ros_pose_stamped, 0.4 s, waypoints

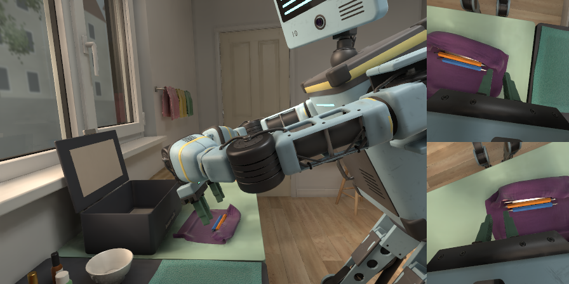R 498 -89 63, -38 4 -93, 10 100 0, 25. L 518 90 65, -38 4 -92, 11 99 0, 24. Base. Camera 390 794 389, 14 -98 -14, -99 -13 -5
right_pose: {position: {x: 0.4977, y: -0.0894, z: 0.0634}, orientation: {x: -0.047, y: -0.980, z: -0.009, w: 0.193}}
right_gripper: {position: 0.0245}
left_pose: {position: {x: 0.5179, y: 0.0903, z: 0.0651}, orientation: {x: -0.055, y: -0.979, z: -0.010, w: 0.195}}
left_gripper: {position: 0.0235}
base: {forward: 0.0000, left: 0.0000, turn_left: 0.000}

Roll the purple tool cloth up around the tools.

right_pose: {position: {x: 0.5003, y: -0.0930, z: 0.0692}, orientation: {x: -0.048, y: -0.990, z: -0.005, w: 0.132}}
left_pose: {position: {x: 0.5199, y: 0.0926, z: 0.0703}, orientation: {x: -0.055, y: -0.990, z: -0.008, w: 0.133}}
left_gripper: {position: 0.0265}
